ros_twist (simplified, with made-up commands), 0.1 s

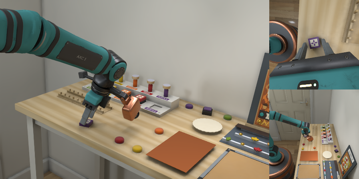R 547 98 828, -11 36 -93, 96 28 0, 50. Base. Camera -275 -630 1380, 78 51 -37, 56 -83 5

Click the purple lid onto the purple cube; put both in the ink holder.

twist: {linear: {x: 0.000, y: -0.004, z: -0.006}, angular: {x: 0.00, y: 0.00, z: 0.00}}
gripper: {position: 0.050}
cmd_vel: {linear: {x: 0.000, y: 0.000}, angular: {z: 0.00}}
